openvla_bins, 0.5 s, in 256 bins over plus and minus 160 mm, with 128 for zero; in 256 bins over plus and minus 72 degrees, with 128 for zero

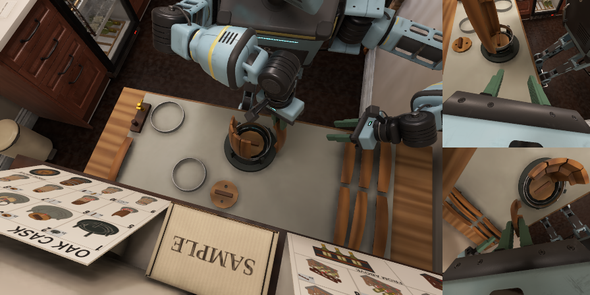R 168 -69 692, 23 42 88, -72 -54 44, 13. L 358 -53 761, -60 -4 80, 58 -71 40, 51. Base. Camera 929, -11 -35 -93

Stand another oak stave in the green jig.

88 155 120 144 137 180 0 170 152 158 97 170 174 118 128 128 128
